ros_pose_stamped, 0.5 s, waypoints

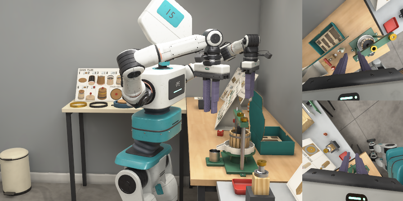R 410 -330 352, 0 -1 -100, -93 38 0, 22. L 457 154 315, 1 0 -100, -10 -99 0, 40. Base. Camera 782 -1581 679, -43 88 -22, 90 44 -1
right_pose: {position: {x: 0.4104, y: -0.3296, z: 0.3523}, orientation: {x: 0.558, y: -0.830, z: 0.004, w: 0.001}}
right_gripper: {position: 0.0219}
left_pose: {position: {x: 0.4570, y: 0.1538, z: 0.3154}, orientation: {x: -0.999, y: 0.052, z: -0.003, w: 0.000}}
left_gripper: {position: 0.0404}
base: {forward: 0.0000, left: 0.0000, turn_left: 0.000}

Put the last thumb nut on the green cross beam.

right_pose: {position: {x: 0.4100, y: -0.3297, z: 0.3523}, orientation: {x: 0.558, y: -0.830, z: 0.005, w: 0.001}}
left_pose: {position: {x: 0.3722, y: 0.3347, z: 0.2951}, orientation: {x: -1.000, y: 0.013, z: 0.001, w: 0.000}}
